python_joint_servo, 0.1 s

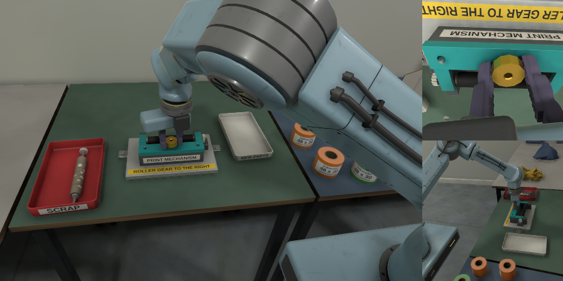R joints -77 57 -54 94 34 68 152, 455 393 75, 0 0 -100, -24 97 0, 28. Torso joints 504. Camera -63 432 510, 75 -18 -64, -18 -98 7
arm.servo_j([-1.342, 0.993, -0.943, 1.634, 0.599, 1.194, 2.655])
arm.gripper.move(0.028)
torso.move(0.504)

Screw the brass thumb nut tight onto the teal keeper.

arm.servo_j([-1.337, 0.993, -0.941, 1.629, 0.590, 1.207, 2.654])
arm.gripper.move(0.043)
